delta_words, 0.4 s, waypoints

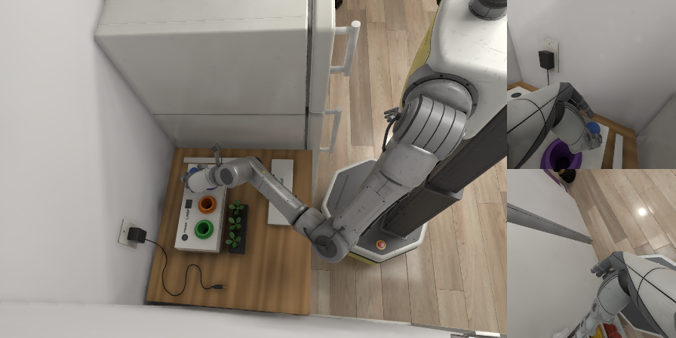R 403 1243 733, -95 29 -13, 17 81 56, 104, tips 9 -10 133, 25 112 135, 7 113 135, -11 113 131. L -345 1043 445, -37 71 59, 84 -1 54, 21, tips 14 -25 134, 17 -76 135, 7 -47 79, -11 -43 71. Base. Camera 2046, -12 92 39, 99 13 0

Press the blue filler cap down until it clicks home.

R right 0 tipaway 0t500500500i500500500m500500500r500500500 L up 2 close 9t500497500i499504500m500500501r501500500 B500500500
